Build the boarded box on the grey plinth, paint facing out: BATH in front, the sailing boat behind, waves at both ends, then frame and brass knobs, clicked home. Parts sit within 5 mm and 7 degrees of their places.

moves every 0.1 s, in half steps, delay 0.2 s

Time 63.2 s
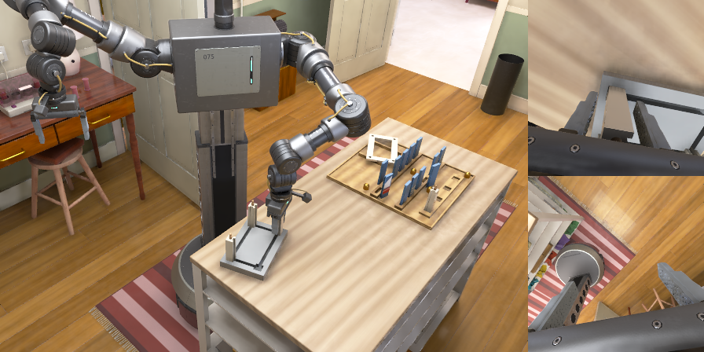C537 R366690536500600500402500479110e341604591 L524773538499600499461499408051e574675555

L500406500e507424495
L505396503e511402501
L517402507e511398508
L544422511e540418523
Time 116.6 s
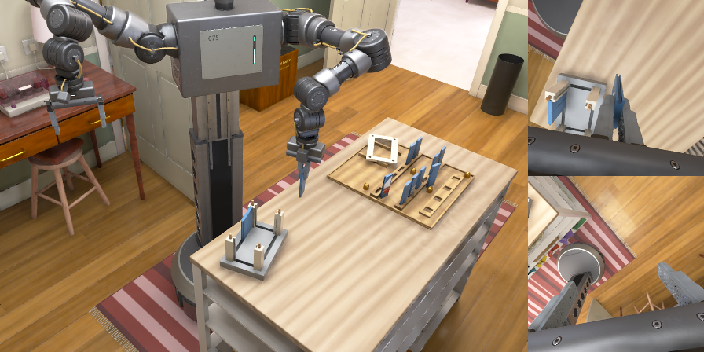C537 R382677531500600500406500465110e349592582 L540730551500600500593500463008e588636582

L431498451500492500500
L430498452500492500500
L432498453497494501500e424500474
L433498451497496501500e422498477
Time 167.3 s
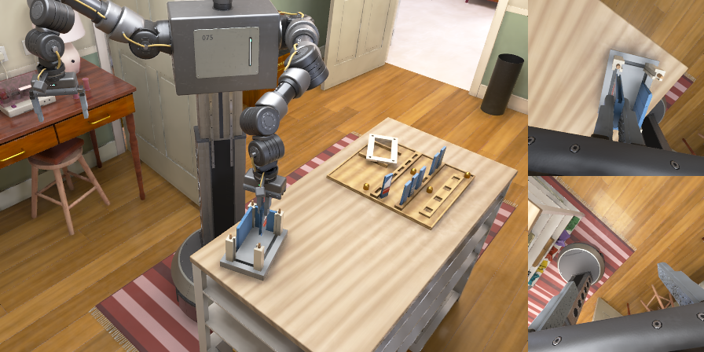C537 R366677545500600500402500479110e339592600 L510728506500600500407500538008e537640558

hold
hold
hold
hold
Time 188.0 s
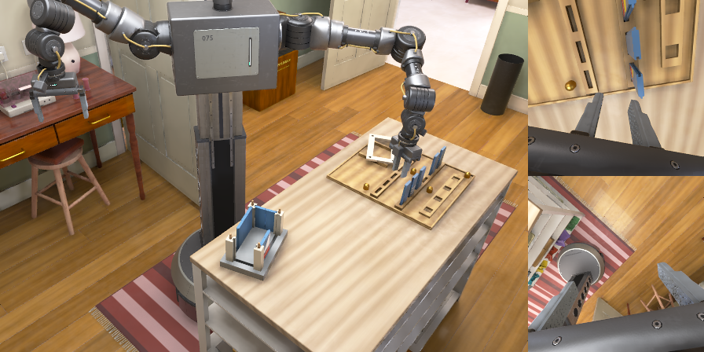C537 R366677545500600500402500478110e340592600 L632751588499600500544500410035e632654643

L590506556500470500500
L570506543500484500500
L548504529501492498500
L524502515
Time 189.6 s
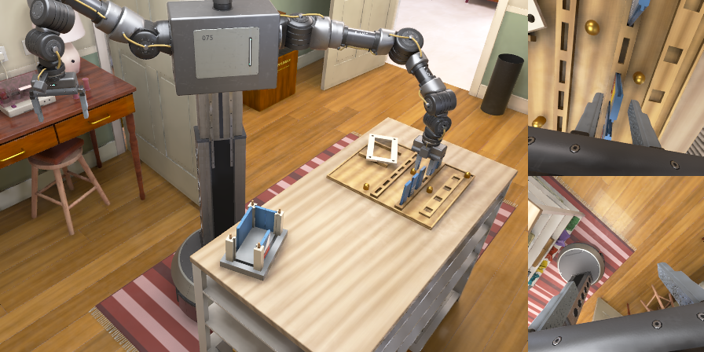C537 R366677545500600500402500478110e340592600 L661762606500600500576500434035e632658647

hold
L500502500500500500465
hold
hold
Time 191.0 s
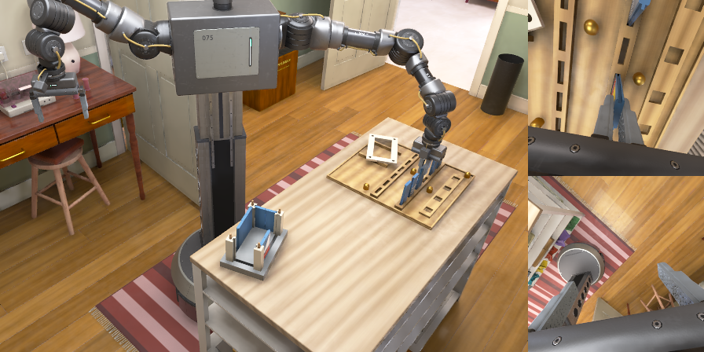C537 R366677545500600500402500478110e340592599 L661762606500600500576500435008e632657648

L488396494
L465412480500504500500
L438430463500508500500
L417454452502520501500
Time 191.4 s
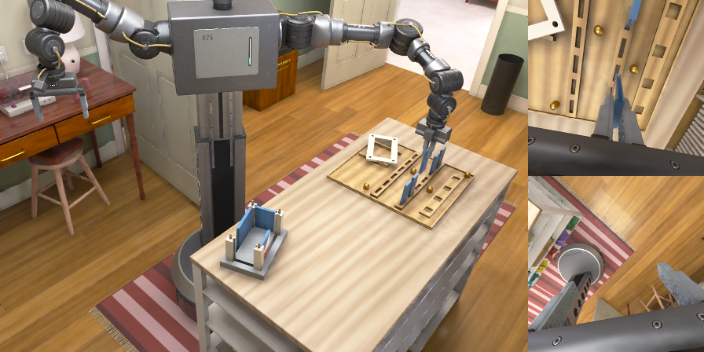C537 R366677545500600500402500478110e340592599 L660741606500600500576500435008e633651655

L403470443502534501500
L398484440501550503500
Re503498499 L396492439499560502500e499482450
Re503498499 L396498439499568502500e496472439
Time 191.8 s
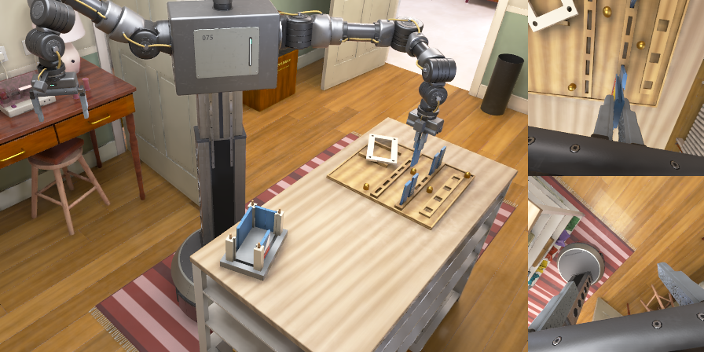C537 R366677545500600500402500478110e340592599 L645730597501600500566500425008e633649654

L396496439500570500500e492462428
L397496442502570501500e488464419
L397496442500570500500e485470420
L395496441499570502500e476468411
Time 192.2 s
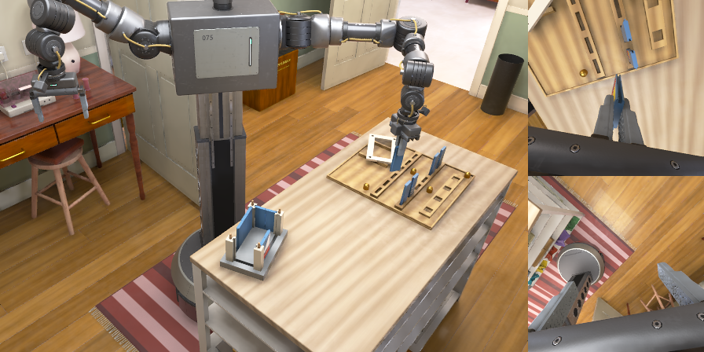C537 R366677545500600500402500478110e340591599 L624729585500600500527500404008e632645642

L396496439499570502500e470468406
L398496440500570500500e463466402
L397498442500570500500
L395496441499570502500
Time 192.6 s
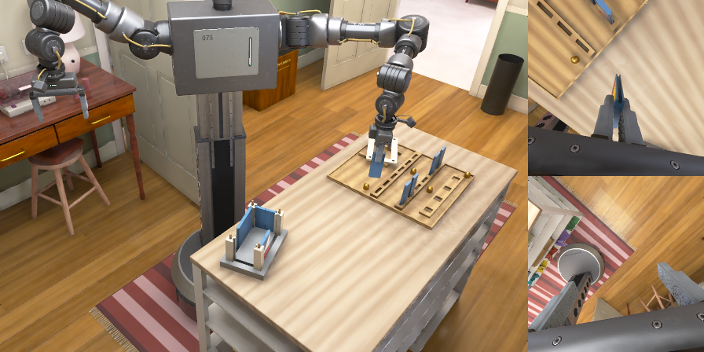C537 R366677545500600500402500478110e340591599 L604727573500600500479500402008e628638624

L395494441501568503500
L398496440500568500500
L400496441500570500500
L398496440500570500500e425482411
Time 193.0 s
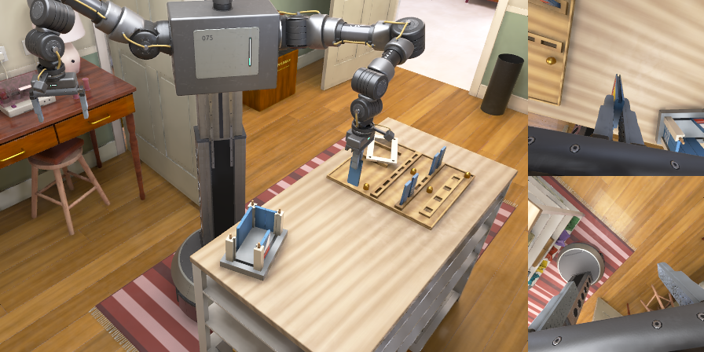C537 R366677545500600500402500478110e340592600 L583726561500600500435500424008e618634604

L397496442500568500500e419480417
L397496442499568502500e417482425
L397496442499570502500
L398496440499570502500
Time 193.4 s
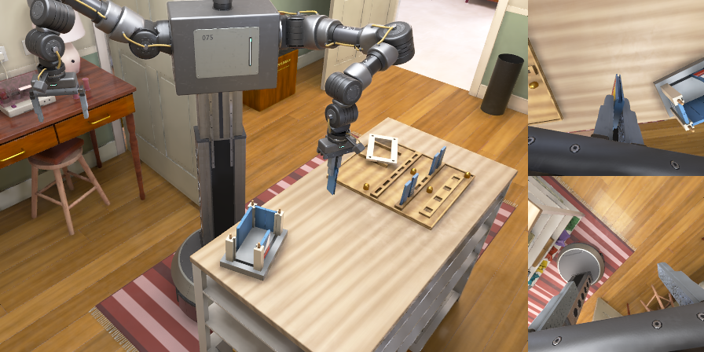C537 R366677545500600500402500478110e340591599 L562725549501600500407501463008e603631586

L398496440500568500500
L398498440500562500500
L398500440498552499500
L404510446498536499500
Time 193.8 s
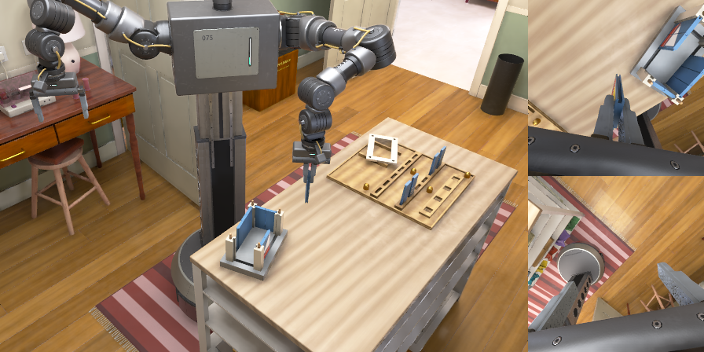C537 R366677545500600500402500478110e340592600 L542724537500600501400500510008e585630572

L415520451499522502500
L437538465499510502500
L460554477
L483558489
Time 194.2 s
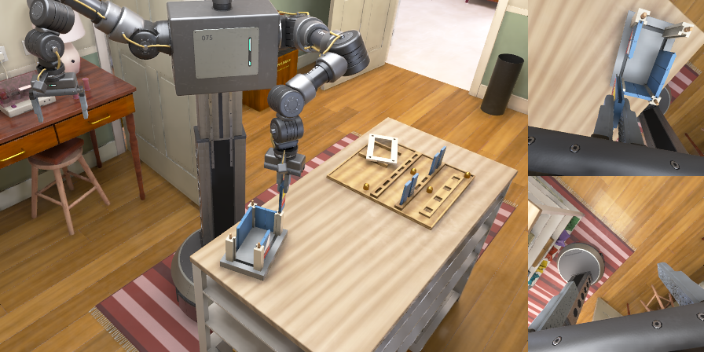C537 R365677545500600500402500478110e340592600 L522725526500600501407500537008e564631563

L497550496
L502530501
hold
hold
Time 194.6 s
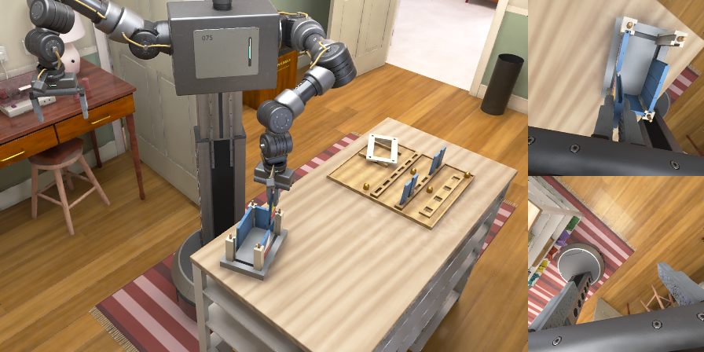C537 R366677545500600500402500478110e340592600 L517736523500600500408500538008e557639560

L500502500
hold
hold
L500506500
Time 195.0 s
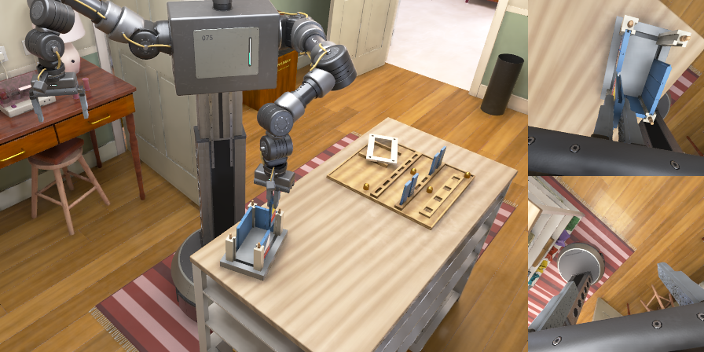C537 R366677545500600500402500478110e340592600 L517737523500600500408500538008e558640560

L500510500
L500514500
L500514500
L500514500
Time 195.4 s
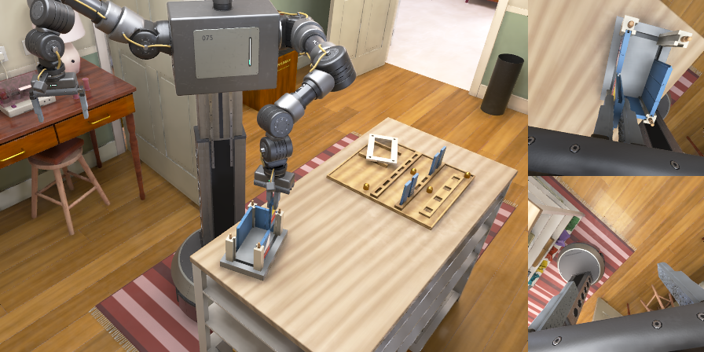C537 R366677545500600500402500478110e340592600 L517738523500600500408500538008e557641560

L500516500
hold
hold
hold
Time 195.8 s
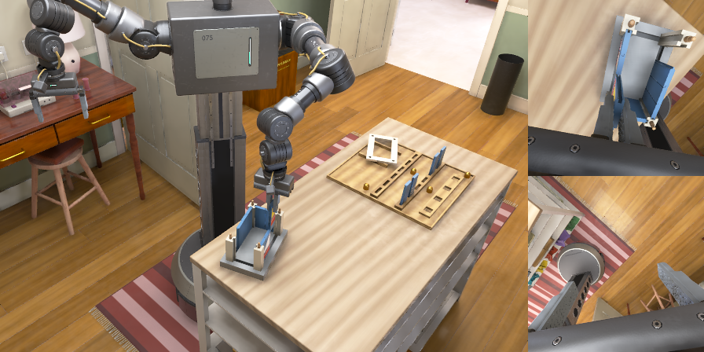C537 R366677545500600500402500478110e340592600 L517740523500600500408500538008e557643560

L502522501
L502544501
L500566500
L501572498
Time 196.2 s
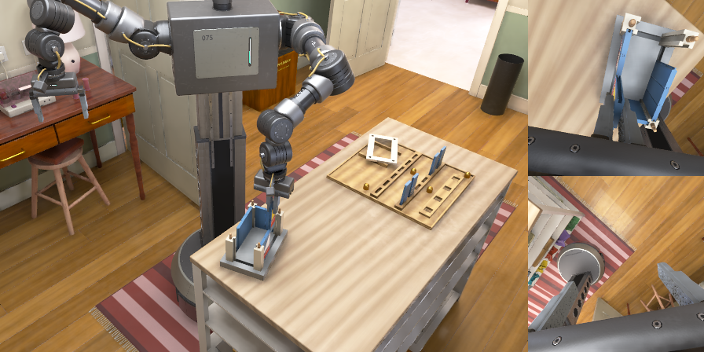C537 R366677545500600500402500478110e340592600 L517742523500600500408500538008e557644560

L500564500
L500548500
L500538500
L500536500
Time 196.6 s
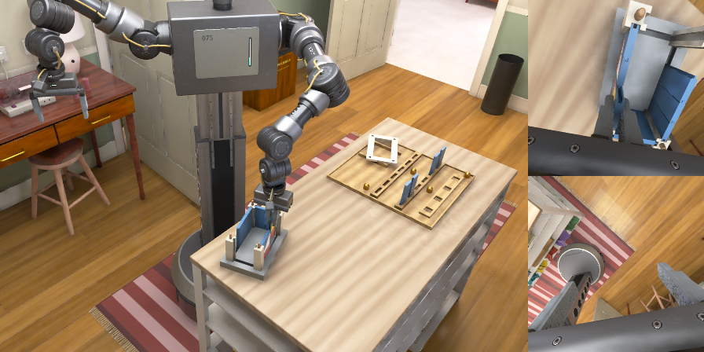C537 R366677545500600500402500478110e340592600 L517755523500600500408500538008e554653559

L500534500
L501530498
L500524500
L500516500
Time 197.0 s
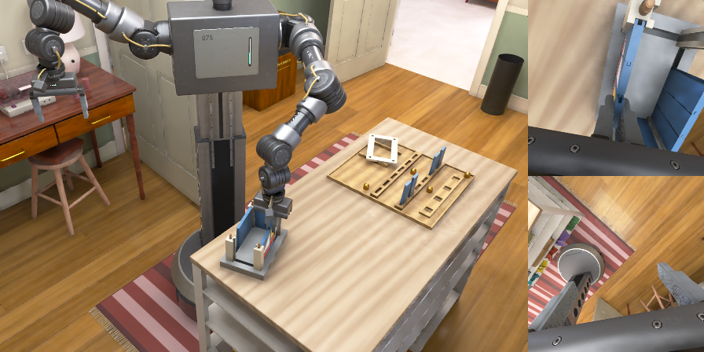C537 R366677545500600500402500478110e340592600 L517762523500600500408500538008e553659560

L498508499
hold
hold
L500506500
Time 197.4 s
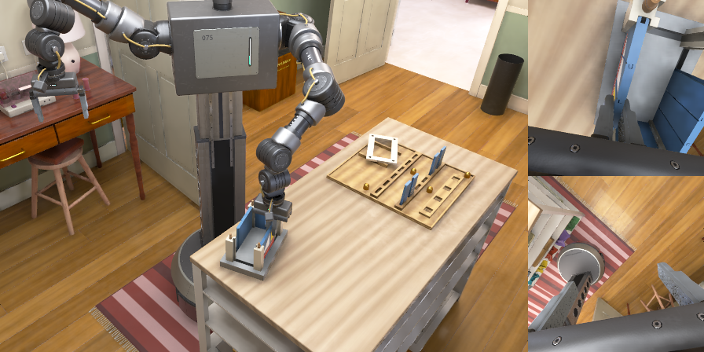C537 R366677545500600500402500478110e340592600 L517765523500600500408500538008e552661560

hold
L500506500500500500527
hold
hold
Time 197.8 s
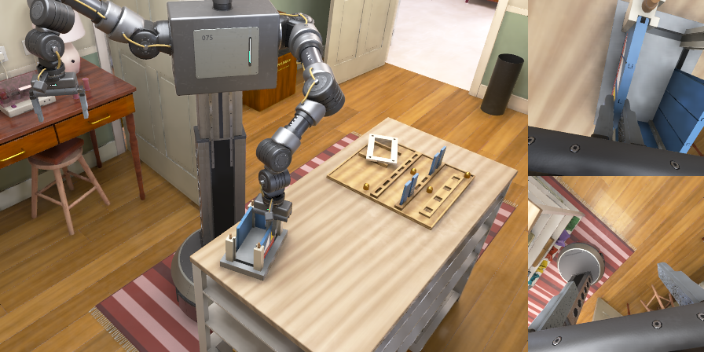C537 R366677545500600500402500478110e340592599 L517765523500600500408500538008e552661560

hold
hold
hold
hold
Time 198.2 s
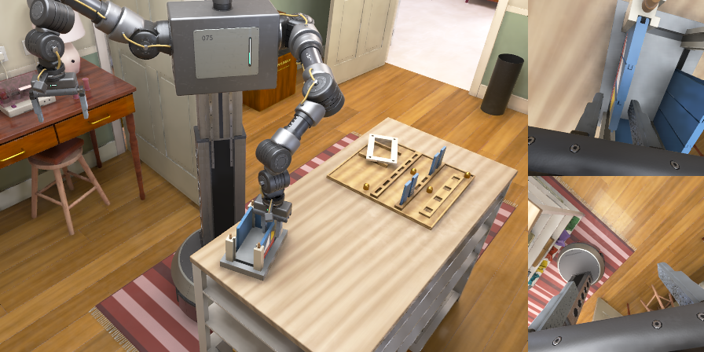C537 R366677545500600500402500478110e340592600 L517765523500600500408500538035e552661560

hold
L500490500
L500472500
L511450506
L528432515
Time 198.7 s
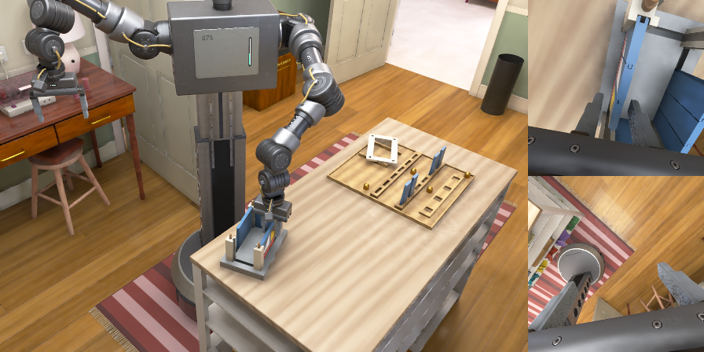C537 R366677545500600500402500478110e340592600 L517765523500600500408500538035e552661560

L556432527502492501500
L579446539502480501500
L598468546500462500500
L603484549500442500500e607482542
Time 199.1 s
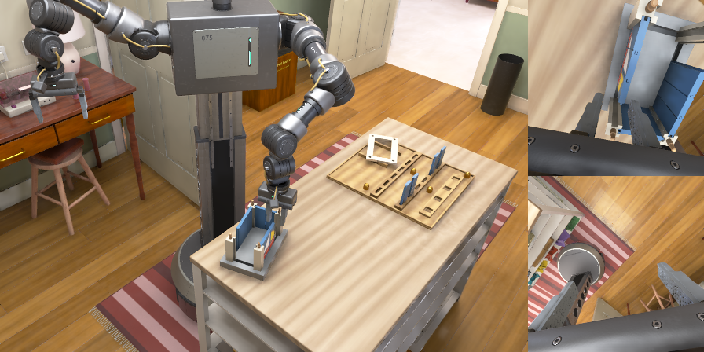C537 R365677545500600500402500478110e340592599 L520754524500600500407500538035e561651561

L606498551502428501500
L604504552502420501500
L606508553500418500500
L606508553501418498500
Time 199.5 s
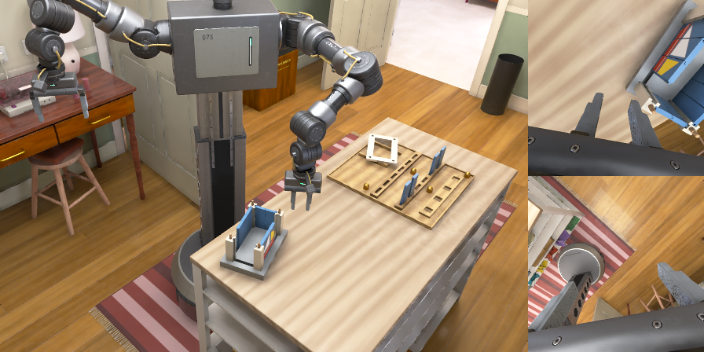C537 R366677545500600500402500478110e339591599 L540748534500600500400500508035e582647569

L606508553500418500500
L604508552500416500500
L606508551500416500500e574500575
L604508552502418501500
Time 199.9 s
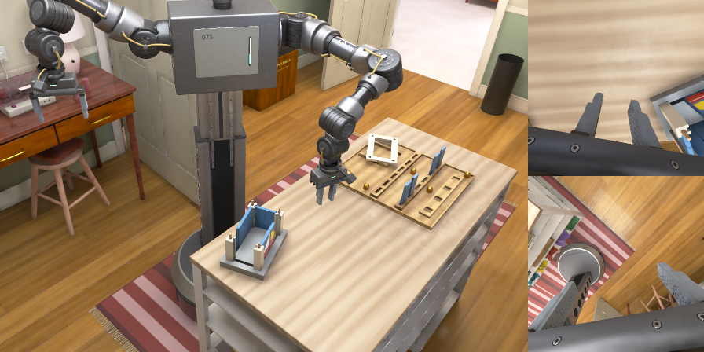C537 R366677545500600500402500478110e339591599 L561749544500600500412500453035e601650582

L605506550500418500500
L604506552500418500500
L604508552501418498500
L606508551501418498500
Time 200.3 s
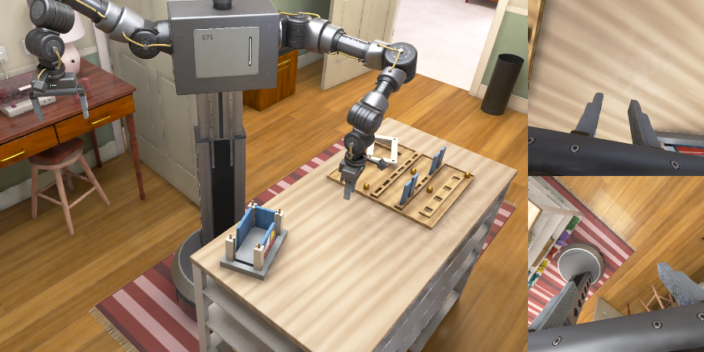C537 R366677545500600500402500478110e339591599 L584750555500600500459500409035e616651599

L605506550500418500500
L604506552500418500500
L604508552500420500500e527496570
L605508550500420500500
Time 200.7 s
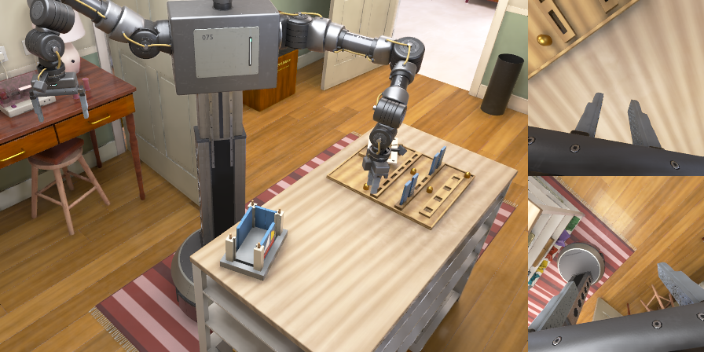C537 R366677545500600500402500478110e339591599 L606751566500600500515500401035e625653615

L603506549500430500500
L600508550500446500500
L586506543501466498500
L563506531501482498500
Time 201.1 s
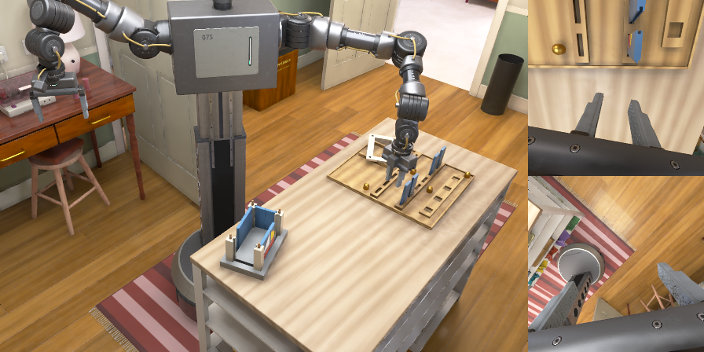C537 R366677545500600500402500478110e339591599 L624752575500600500560500420035e630653629

L538504518
hold
hold
hold
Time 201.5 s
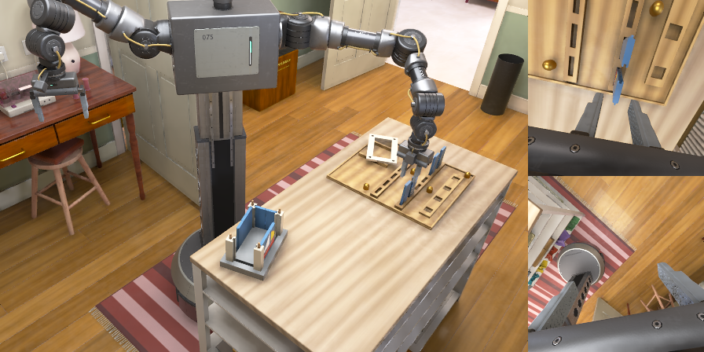C537 R366677545500600500402500478110e339591599 L640753583500600500576500435035e631654635

L500502500
L500504500
L500516500
L500532500
